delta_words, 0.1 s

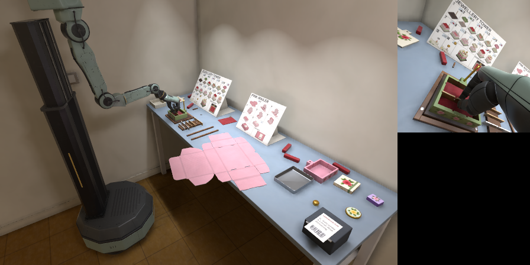R -218 766 1650, 10 99 4, 93 -10 36, 0, tips 19 47 149, 22 65 150, 8 54 78, -13 51 69. Base. Camera 824, -2 50 86, 100 5 0

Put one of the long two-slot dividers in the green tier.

R down 6 tipaway 0t501503500i500496499m500500500r500500500 B500500500
